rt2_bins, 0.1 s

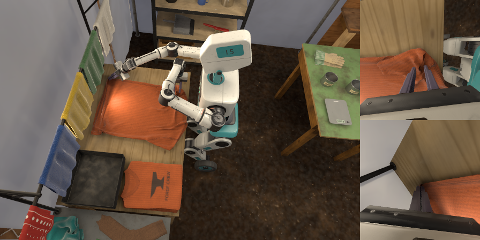R 792 -181 825, 69 0 -72, -55 64 -53, 2. L 291 -122 841, -1 14 -99, -100 -3 0, 28. Base. Camera 264 866 2304, -1 -46 -89, -99 -9 6

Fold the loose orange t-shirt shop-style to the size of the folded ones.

0 128 128 128 128 128 128 254 128 128 125 128 128 128 200 128 128 128
